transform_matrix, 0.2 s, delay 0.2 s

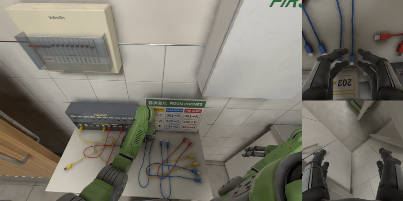R 242 -562 980, 0 0 -100, 77 64 0, 126, tips 18 -74 147, 18 74 147, -18 74 147, -18 -74 147. L 484 -22 884, 0 0 -100, 26 97 0, 21, tips 18 19 147, 18 -18 147, -18 -19 147, -18 19 146. Base. Camera 111 -11 1653, 66 -7 -75, -11 -99 0
right matrix: -0.641 0.768 0.003 0.242 0.768 0.641 0.002 -0.562 -0.001 0.004 -1.000 0.980; gripper: 0.126; thumb: 0.018 -0.074 0.147; index: 0.018 0.074 0.147; middle: -0.018 0.074 0.147; ring: -0.018 -0.074 0.147
left matrix: -0.965 0.261 0.002 0.484 0.261 0.965 -0.001 -0.022 -0.003 -0.001 -1.000 0.884; gripper: 0.021; thumb: 0.018 0.019 0.147; index: 0.018 -0.018 0.147; middle: -0.018 -0.019 0.147; ring: -0.018 0.019 0.146
base: 0.000 0.000 0.000

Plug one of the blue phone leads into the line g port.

right matrix: -0.641 0.768 0.003 0.243 0.768 0.641 0.002 -0.562 -0.001 0.004 -1.000 0.980
left matrix: -0.963 0.270 0.001 0.484 0.270 0.963 0.000 -0.022 -0.001 0.000 -1.000 0.866; thumb: 0.018 0.018 0.147; middle: -0.018 -0.018 0.147; ring: -0.018 0.018 0.146
